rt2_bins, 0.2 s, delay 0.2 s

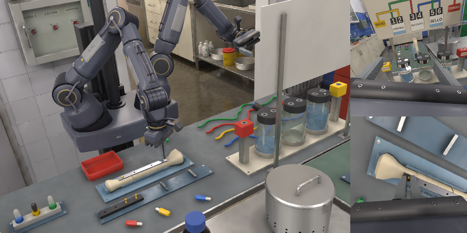R 421 -11 54, 0 -1 -100, 50 -87 0, 8. L 318 544 299, 100 -4 -8, -6 -96 -27, 110. Base. Camera 1340 -429 741, -78 41 -47, 51 86 -9

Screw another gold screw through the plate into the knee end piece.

0 128 128 128 128 128 128 202 128 128 128 128 128 128 0 128 128 128
